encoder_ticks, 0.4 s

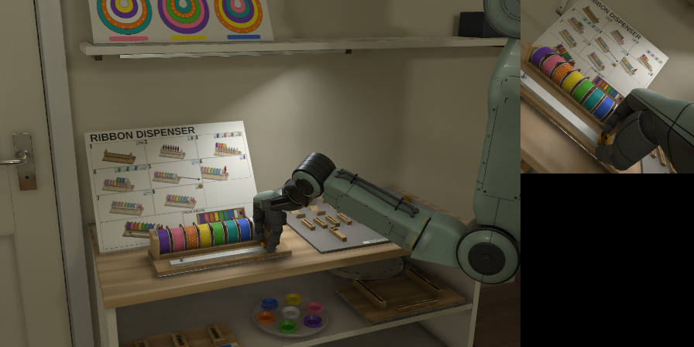R joints -21 -4 115 -27 -69 34, 567 104 43, 20 -5 -98, 95 -21 21, 12, tips 19 34 149, 21 77 150, 8 53 84, -13 50 75. Torso joints 672. Base. Camera -320 851 542, 74 -61 -28, -64 -77 0
1808,2001,3353,1744,1263,2432,12,19,34,149,21,77,150,8,53,84,-13,50,75,672,0,0,2048

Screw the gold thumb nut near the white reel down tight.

1808,2000,3353,1742,1264,2433,10,3,37,149,37,75,150,8,53,84,-13,50,75,672,0,0,2048
